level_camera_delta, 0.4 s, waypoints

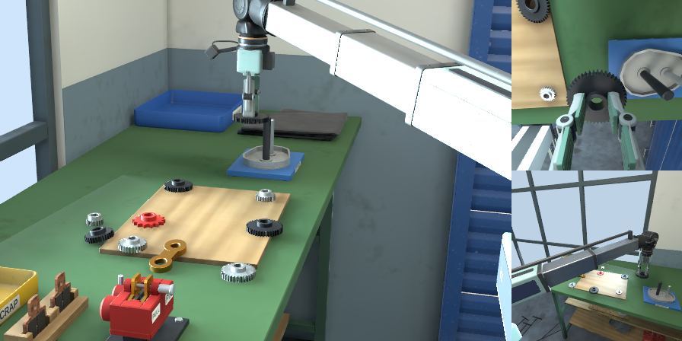R -2 360 1645, -1 100 0, 22 0 98, 28. Base. Camera 1350, 1 29 96, 100 -2 0

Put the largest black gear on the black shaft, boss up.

R535503599501500499491 B500500500
